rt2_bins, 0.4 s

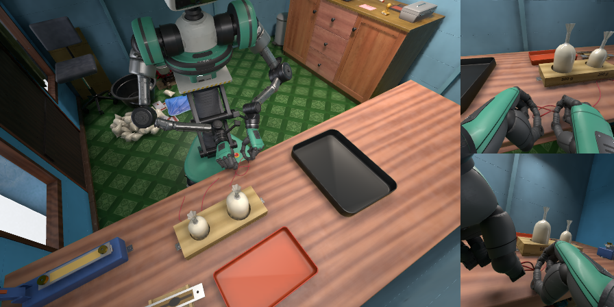R 521 5 17, 69 27 -68, 72 -39 57, 0, tips 17 39 106, 19 51 108, 7 45 63, -10 43 56, -22 42 51. L 494 51 39, 19 -54 -82, -95 -30 -3, 0, tips 17 -39 106, 19 -50 108, 7 -45 63, -10 -43 56, -22 -42 51. Base. Camera 1000 -140 796, -59 15 -80, 31 95 -5

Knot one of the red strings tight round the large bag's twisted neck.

0 128 129 128 128 127 126 255 128 128 128 128 128 128 128 128 128 128 128 128 128 128 128 127 128 126 128 128 128 255 128 128 128 128 128 128 128 128 128 128 128 128 128 128 128 128 128 128
